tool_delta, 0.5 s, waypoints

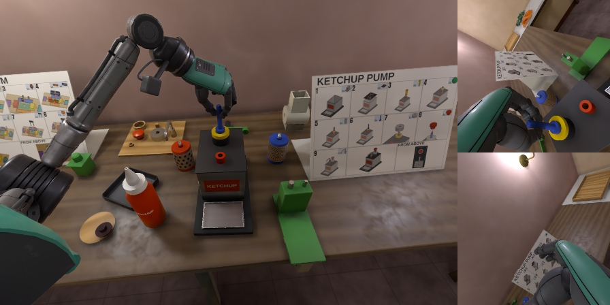R 386 -66 163, -59 37 72, 81 26 53, 96, tips 15 -12 123, 21 106 124, 4 106 125, -13 107 122, -28 104 102. L -36 283 431, 3 96 29, -100 2 2, 4, tips 14 -36 124, 24 -56 126, 6 -55 125, -10 -43 57, -22 -41 52. Base. Head 22 39. Camera 518, -3 70 71, 100 4 0

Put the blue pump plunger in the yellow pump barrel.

R500500501500500500500 L508503526501499500496t503489497i498507498m500504498r500500499l500500500 B500500500
